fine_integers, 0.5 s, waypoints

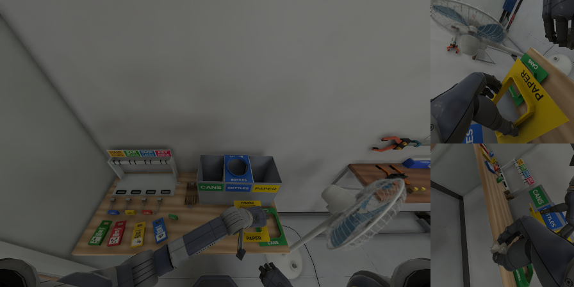R 189 -210 842, 44 0 -90, 55 79 27, 14, tips 16 27 125, 21 55 126, 4 57 126, -13 51 123, -28 51 109. L 371 -170 951, 44 0 -90, 0 100 0, 78, tips 15 5 125, 21 -88 125, 5 -89 125, -13 -83 121, -28 -90 109. Base. Head 0 42. Camera 114 0 1649, 74 0 -67, 0 -100 0
18905,-20990,84243,8847,25551,2087,1373,1567,2725,12497,2122,5525,12562,427,5671,12556,-1310,5087,12256,-2801,5135,10947,37141,-16969,95057,-6,26886,56,7785,1514,454,12515,2108,-8802,12540,455,-8862,12542,-1266,-8344,12134,-2764,-9005,10895,0,0,0,0,7344

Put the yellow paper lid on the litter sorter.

18948,-21012,84231,8848,25555,2080,1,1520,3166,12433,2107,5321,12496,438,5589,12563,-1280,4945,12197,-2794,5132,10948,37653,-24173,107741,308,26906,-89,6305,1577,-1377,12749,2096,-7437,12516,437,-8372,12526,-1263,-8363,12135,-2756,-9019,10900,8,-2,0,-20,7322
